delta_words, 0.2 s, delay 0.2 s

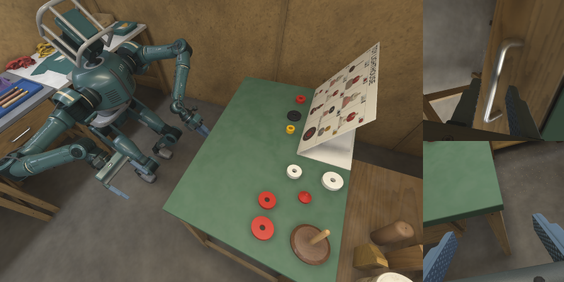R -354 613 299, 67 65 -36, -47 0 -89, 94. L -122 786 640, 63 71 -33, 62 -71 -33, 32. Base. Camera 1506, -10 79 60, 99 13 0

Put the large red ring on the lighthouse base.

R right 0 L left 19 up 35 away 46 tipaway 3 tipleft 5 B500500500
